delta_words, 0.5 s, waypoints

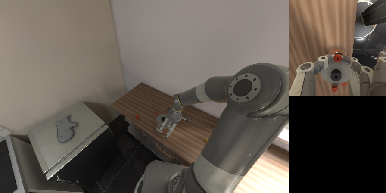R 220 703 410, 0 100 0, -67 0 -75, 33, tips 0 -29 176, 30 123 159, 0 27 178, -30 124 157. Base. Camera 882, 0 69 72, 100 0 0

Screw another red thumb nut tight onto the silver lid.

R away 1 ccw 17 close 1t500500500i500502498m500500500r500499501 B500500500
